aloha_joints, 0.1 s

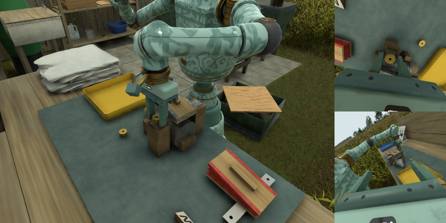R joints 55 36 -22 124 -96 77 -33, 402 -57 1236, 5 98 -21, 99 -8 -13, 110. L joints 97 64 -86 77 -128 114 -7, 513 475 1035, 1 0 -100, 31 -95 1, 37. Torso joints 341. Base. Camera 683 891 1397, -35 -71 -61, -90 44 0
[1.693, 1.123, -1.504, 1.343, -2.242, 1.997, -0.125, 0.34, 0.955, 0.631, -0.379, 2.158, -1.678, 1.345, -0.569, 1.00, 0.341, 0.000, 0.000, 0.000]

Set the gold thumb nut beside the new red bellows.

[1.731, 1.125, -1.559, 1.343, -2.204, 1.966, -0.625, 0.34, 0.955, 0.631, -0.379, 2.158, -1.678, 1.345, -0.569, 1.00, 0.341, 0.000, 0.000, 0.000]
